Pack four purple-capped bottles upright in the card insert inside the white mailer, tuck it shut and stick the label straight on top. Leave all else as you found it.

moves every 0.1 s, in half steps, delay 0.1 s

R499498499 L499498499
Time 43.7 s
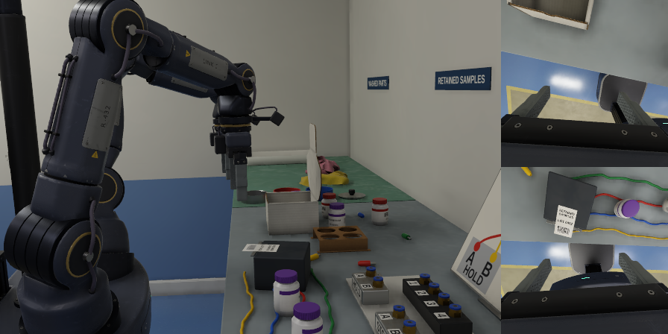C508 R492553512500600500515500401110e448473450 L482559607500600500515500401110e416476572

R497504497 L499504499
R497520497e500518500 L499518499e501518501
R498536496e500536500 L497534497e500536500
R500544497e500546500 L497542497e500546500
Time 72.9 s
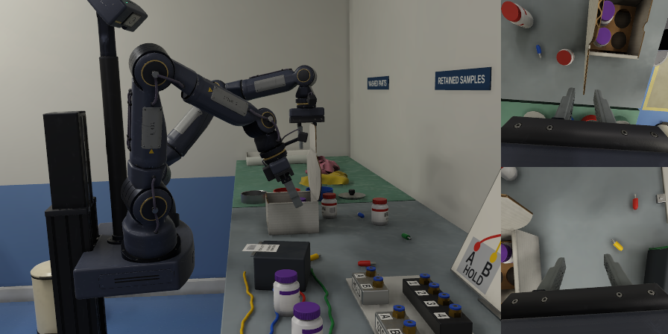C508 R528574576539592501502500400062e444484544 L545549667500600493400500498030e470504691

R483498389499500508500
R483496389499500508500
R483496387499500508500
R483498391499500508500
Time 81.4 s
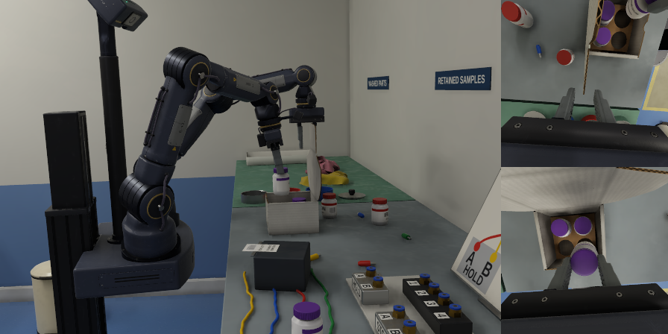C508 R520561625518598501502500400041e462485565 L545549668500600493400500498030e470504691

hold
R498500498
hold
hold
R496526500
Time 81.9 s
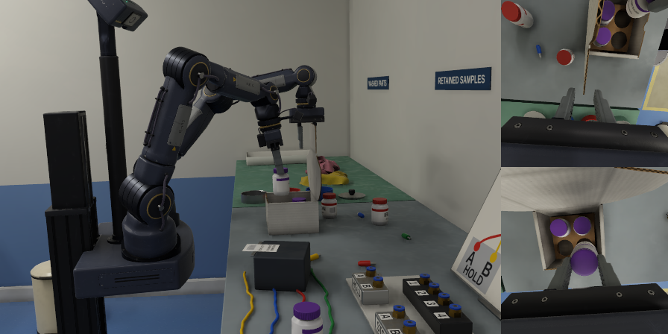C508 R520561624518598501502500400041e462485564 L545549668500600493400500498030e470504691

R496556502
R496578502
R498580502
R498572500
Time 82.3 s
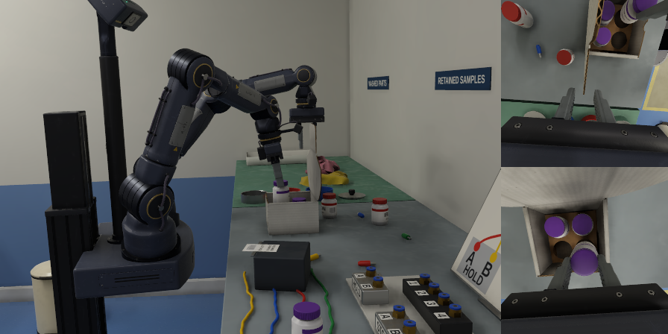C508 R520573625518598501502500400041e464486566 L545549668500600493400500498030e470504691

R498558498
R498550498500500500500
R498546498500500500510
R498530500500500500507
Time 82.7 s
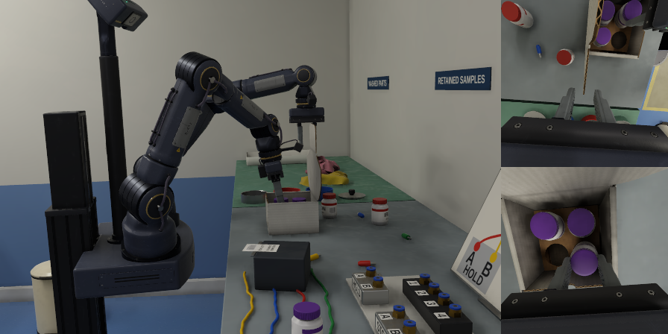C508 R520585625518598500502500400041e468488570 L545549668500600493400500498030e470504691

hold
hold
hold
hold
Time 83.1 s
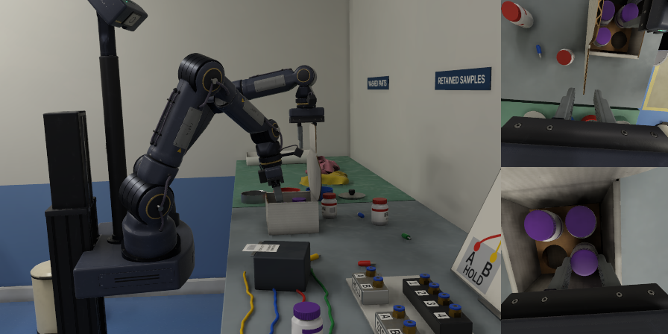C508 R520588625518598500502500400041e470489571 L545549668500600493400500498030e470504691

hold
hold
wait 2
R498470498
R499440492500500500514
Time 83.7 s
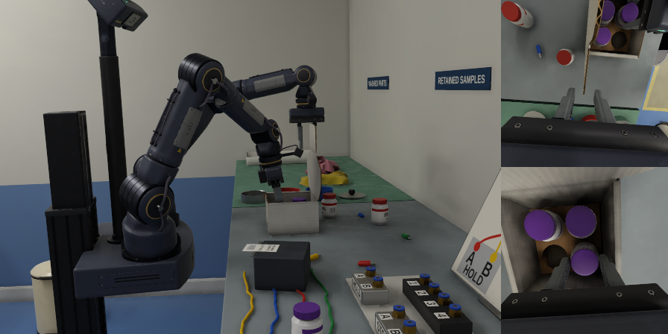C508 R520588625518598501502500400048e470489571 L545549668500600493400500498030e470504691

R498430468500502498500
R498442434500506498500
R499464405500508496500
R499486391498508496500
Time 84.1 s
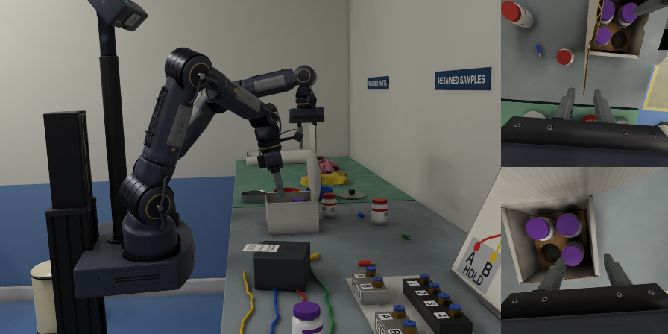C508 R520575616519598500499500400062e463486563 L545549668500600493400500498030e470504691

R500498383497510494500
R500498383497510494500
R499498385499510494500
R501498385500510496500
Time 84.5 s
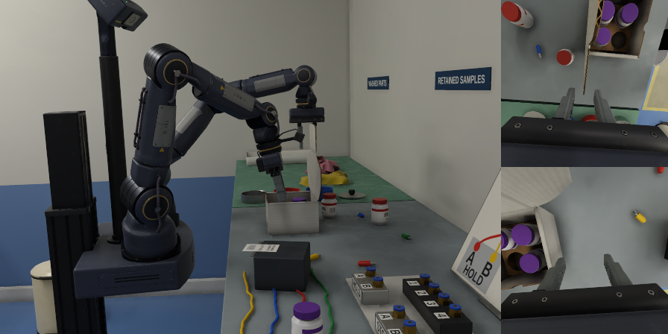C508 R520574593522597498493499400062e453484551 L545549667500600493400500498030e470504691

R500498383498510496500
R500496383497510494500
R498496383497510494500
R499498385497510494500
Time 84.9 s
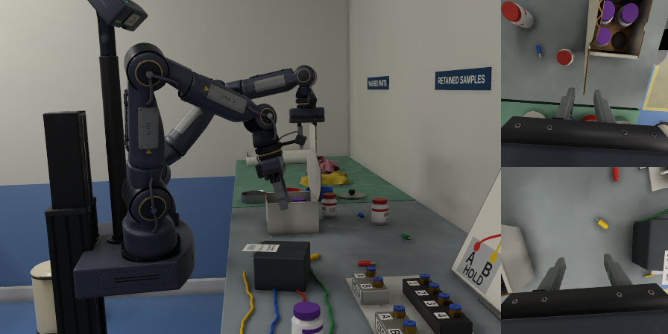C508 R520574568526597495486499401062e442484542 L545549667500600493400500498030e470504691

R499498387498510496500
R500498383498510496500
R501496385499510494500
R499498387497510494500
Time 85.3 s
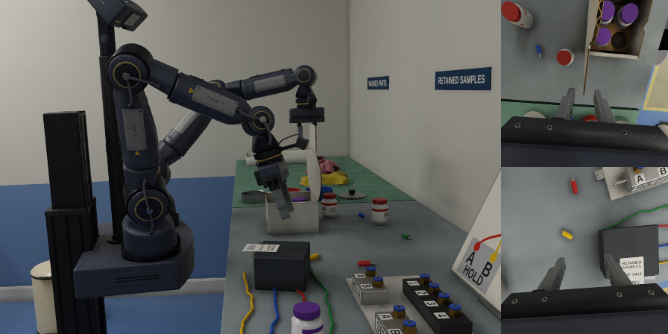C508 R520574544528596493479499402062e434484539 L545549667500600493400500498030e470504691

R499496387497510494500
R499496387497508494500
R501496387497510494500
R499498387497510494500
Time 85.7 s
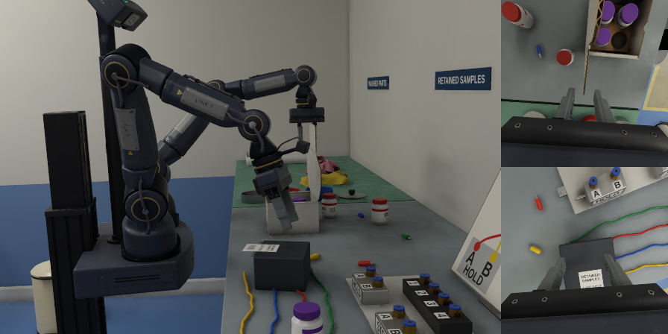C508 R520573521531594490472499404062e432484539 L545549667500600493400500498030e470504691

R501498385497510494500
R498496383499510494500
R499496387499510494500
R499496385497510494500
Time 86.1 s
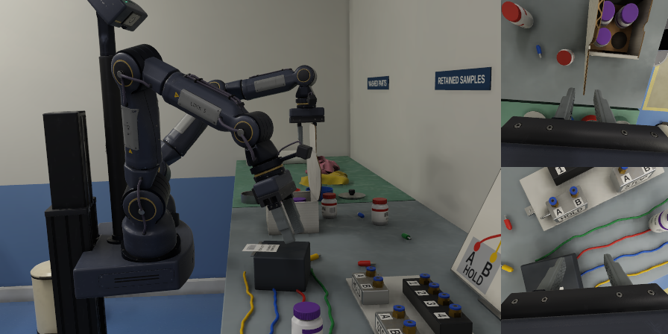C508 R521573497534593487465499406062e438484539 L545549667500600493400500498030e470504691

R501498387498508496500
R499498387498508496500
R499498385497510494500
R499496387497510494500
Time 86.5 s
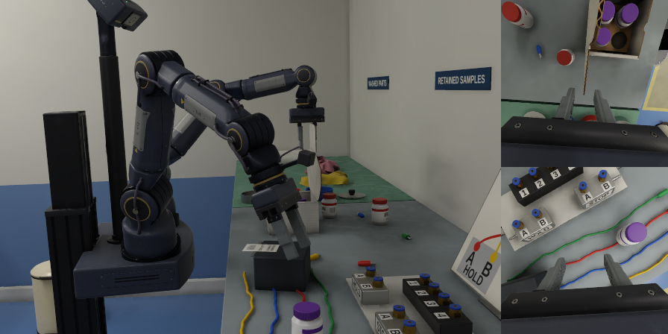C508 R521573473536592484459499409062e450487537 L545549667500600493400500498030e470504691

R499496387497510494500
R499498389497510494500
R498508414
R499514440500504496500
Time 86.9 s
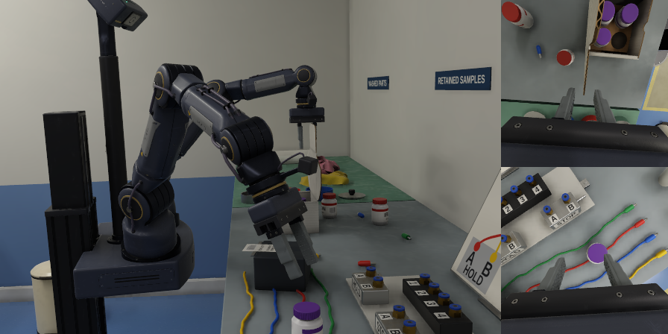C508 R521573450538590480453500412062e461495529 L545549667500600493400500498030e470504691

R499510472
hold
hold
hold
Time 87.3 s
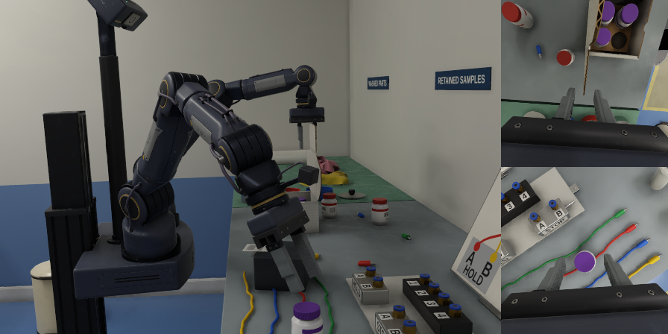C508 R521575444539590480452501412062e465500523 L545549667500600493400500498030e470504691

hold
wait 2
R498496504
hold
hold
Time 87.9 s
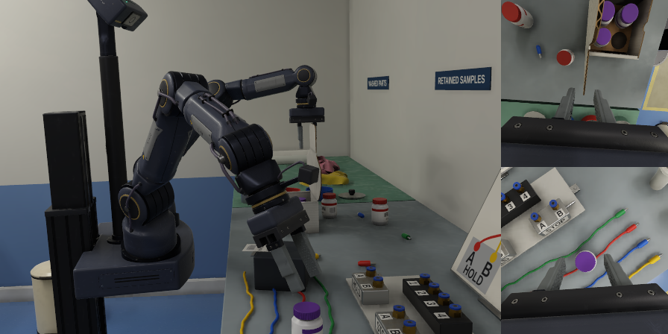C508 R521575444539590480452501412062e465500524 L545549667500600493400500498030e470504691

hold
R496516502
R494532503
R496544502
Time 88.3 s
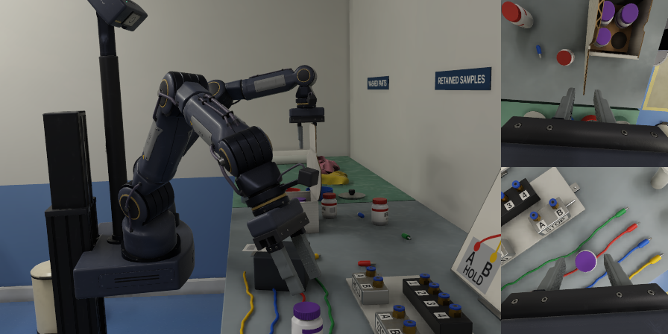C508 R521577445538590480452501412062e465500524 L545549667500600493400500498030e470504691

R498544502
R498542502
R496534502
R496520502
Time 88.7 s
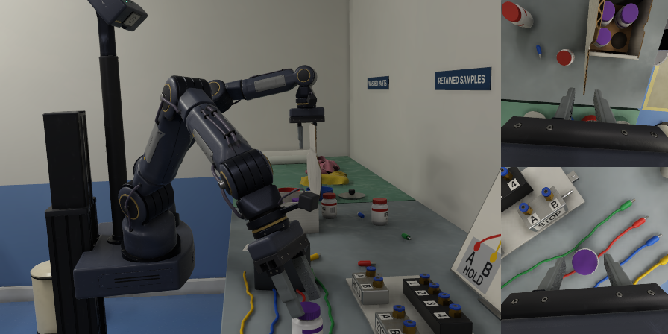C508 R521586445538590480452501412062e466502522 L545549667500600493400500498030e470504691

hold
hold
R498496502500502500476
hold
hold
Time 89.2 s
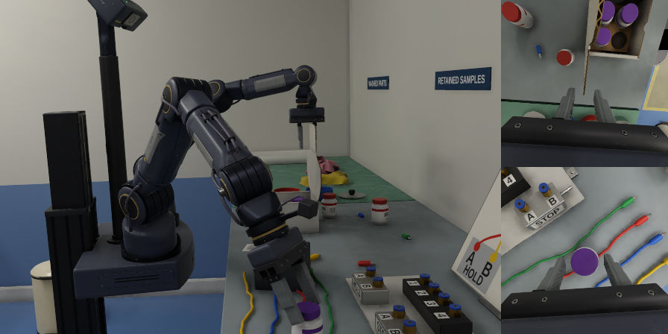C508 R521588445538590480452501412062e467503521 L545549667500600493400500498030e470504691

R498498500
hold
hold
hold
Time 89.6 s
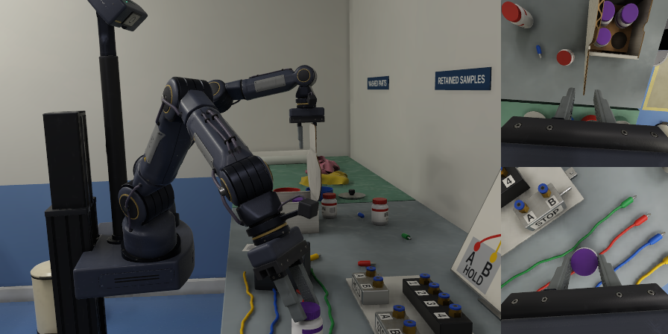C508 R521588445538590479451501413041e467503521 L545549667500600493400500498030e470504691

hold
R498468502500500500496
R498436502
R498404502
R496392504498498500500
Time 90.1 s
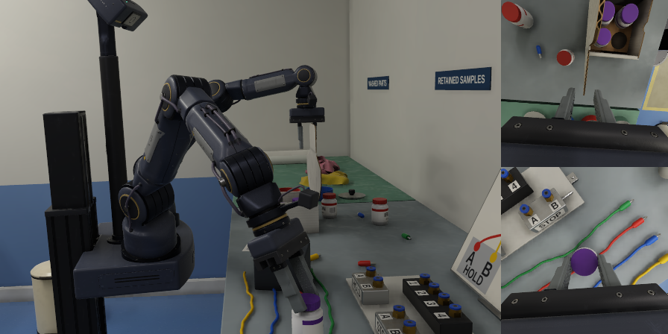C508 R521582445538590479451501413041e466501523 L545549667500600493400500498030e470504691

R497390525498496500500
R498406551500492500500
R498440583500488500500
R498472605500484500500
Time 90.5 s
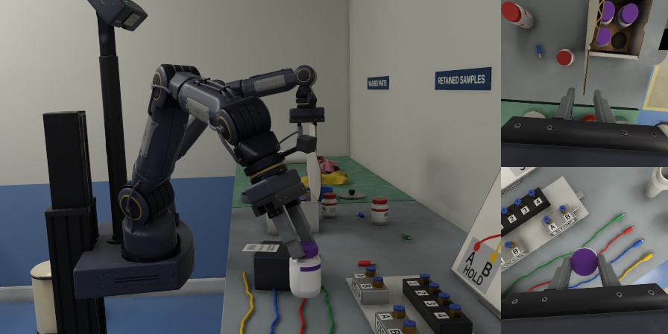C508 R521562450539590480454500411041e460495529 L545549667500600493400500498030e470504691

R498492619502482500500
R498496617502480500500
R498498621500480500500
R498498621500480500500
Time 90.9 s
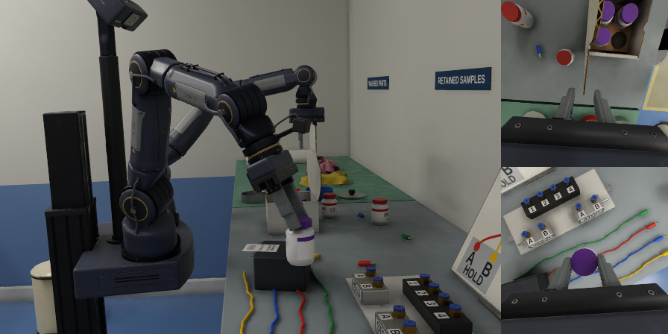C508 R521558472541590485465500406041e445486537 L545549667500600493400500498030e470504691

R498498617502482500500
R498500621502482500500
R498500619500482500500
R498498619500480500500
